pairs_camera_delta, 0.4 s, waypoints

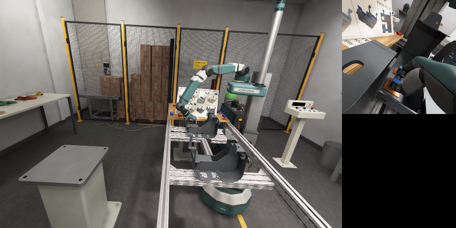R 185 101 1304, -2 82 57, 100 3 -1, 9, tips 14 35 124, 20 58 125, 4 59 125. Base. Camera 517, 5 -94 -34

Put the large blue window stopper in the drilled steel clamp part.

position x=+0 y=+0 z=+0 rotation rx=-0.1 ry=+0.1 rz=+0.0 grip=+7 thumb thumb_x=+0 thumb_y=-5 thumb_z=+0 index index_x=+0 index_y=+4 index_z=+0 middle middle_x=+0 middle_y=+4 middle_z=+0
